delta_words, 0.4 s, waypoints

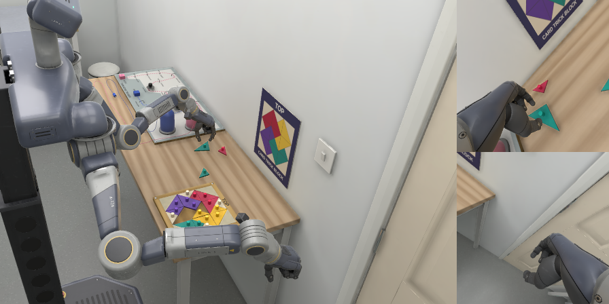R 210 951 767, 0 100 0, 90 0 45, 18, tips 15 24 125, 15 70 126, 7 43 74, -10 40 66, -22 39 60. L -21 1044 1546, 0 100 0, -99 0 -17, 18, tips 15 -24 124, 15 -70 125, 6 -44 74, -10 -40 66, -21 -39 60. Base. Camera 1094, 4 58 81, 100 -8 0

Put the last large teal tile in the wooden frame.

R away 1 close 1t500500500i500500500m500500500r500500500l501500499 L right 1 down 23 close 17t501488499i501512499m500500499r500500498l500500499 B500500500
